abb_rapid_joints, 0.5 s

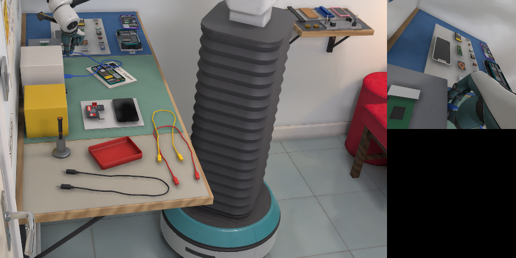R joints 5 64 63 -145 109 -40, 232 -649 56, 0 -13 -99, -97 -26 3, 5, tips 11 37 123, 26 55 126, 5 59 125, -11 43 56, -22 42 51. Torso joints 436. Base. Camera 1886 428 1020, -79 -25 -56, -35 93 8
MoveAbsJ [4.6,64.5,62.9,-145.4,108.5,-40.1], vmax, fine, tool0;
g_MoveTo 5.4;
Set_thumb [10.5,36.6,123.5];
Set_index [25.6,54.6,126.2];
Set_middle [4.8,59.3,125.0];
Set_ring [-10.6,43.1,56.2];
Set_little [-22.1,41.6,51.4];
Set_torso [435.8];
Set_base [0.0,0.0,0.0];

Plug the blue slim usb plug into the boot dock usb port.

MoveAbsJ [9.7,61.9,60.2,-152.2,109.3,-42.8], vmax, fine, tool0;
g_MoveTo 0.0;
Set_thumb [17.6,60.2,113.8];
Set_index [20.7,39.6,119.8];
Set_middle [5.0,47.5,119.6];
Set_ring [-10.8,43.3,55.9];
Set_little [-21.7,41.6,51.9];
Set_base [0.1,-0.1,0.0];
